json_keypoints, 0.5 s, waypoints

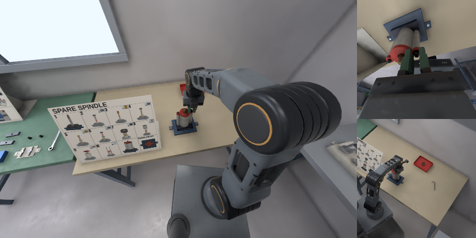R 425 141 159, -1 -1 -100, 14 -99 0, 16. Base. Head 5 54. Camera 13 173 633, 58 5 -81, 9 -100 0
{"arm": {"points": [425.7, 141.7, 278.9, 422.1, 158.7, 158.9, 427.0, 123.4, 159.0]}, "base": [0.0, 0.0, 0.000], "head": [0.090, 0.946]}

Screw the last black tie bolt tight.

{"arm": {"points": [425.3, 142.1, 278.5, 424.0, 151.4, 158.4, 425.1, 131.4, 158.5]}}
